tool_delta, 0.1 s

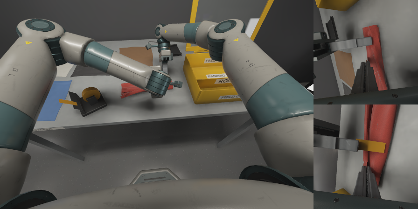R 50 494 499, 6 77 -64, -7 64 76, 2. L -14 457 475, -7 67 74, 7 74 -67, 1. Base. Head -6 54. Camera 1378, 0 82 58, 100 0 0

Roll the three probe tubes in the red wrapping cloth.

R500500500500500500498 L500513507486500500499 B500500500
